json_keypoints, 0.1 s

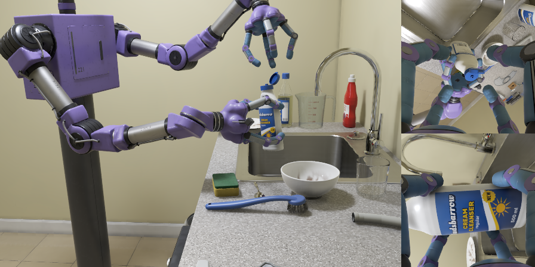R 827 -32 147, 65 75 -12, -49 29 -82, 104, tips 0 -63 178, 64 -3 178, -3 60 178, -56 4 178. L 802 85 334, 32 -32 -89, 91 37 20, 84, tips 0 52 179, 52 0 179, 0 -52 179, -52 0 179. Camera 1146 -1214 444, -42 87 -26, 91 42 -4
{"right": {"points": [748.5, -121.7, 161.6, 856.8, -49.9, 198.3, 796.8, -13.9, 96.2], "thumb": [0.0, -63.4, 178.0], "index": [64.2, -2.7, 178.4], "middle": [-3.3, 60.0, 177.9], "ring": [-56.2, 4.2, 177.8]}, "left": {"points": [763.0, 123.1, 441.1, 849.1, 104.3, 344.4, 754.6, 65.6, 323.9], "thumb": [0.0, 52.1, 178.7], "index": [51.8, 0.0, 178.7], "middle": [0.0, -51.8, 178.7], "ring": [-51.8, 0.0, 178.7]}}

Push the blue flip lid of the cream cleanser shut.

{"right": {"points": [760.5, -90.3, 162.0, 861.6, -11.1, 191.1, 808.0, 16.3, 101.0], "thumb": [0.0, -45.6, 174.4], "index": [38.1, 16.1, 170.4], "middle": [14.6, 33.0, 169.9], "ring": [-33.1, -15.8, 169.8]}, "left": {"points": [762.5, 123.3, 441.3, 849.0, 104.5, 344.8, 753.9, 65.5, 324.1], "index": [51.4, 0.0, 179.3], "middle": [0.0, -51.3, 179.3], "ring": [-51.3, 0.0, 179.3]}}
